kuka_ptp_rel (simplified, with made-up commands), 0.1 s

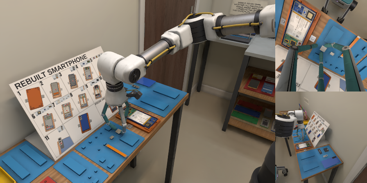R joints 74 18 -96 95 72 -86 -7, 545 10 21, 0 -9 -100, 6 99 -9, 29, tips 0 -21 199, 18 10 200, -18 11 199. Torso joints 421. Base. Camera 149 524 612, 44 -72 -54, -85 -53 1

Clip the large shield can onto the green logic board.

GRIP(18.6)
SET_thumb({thumb_x 0.0, thumb_y 1.3, thumb_z 0.0})
SET_index({index_x -1.0, index_y -1.0, index_z 0.0})
SET_middle({middle_x 1.0, middle_y -0.5, middle_z 0.0})
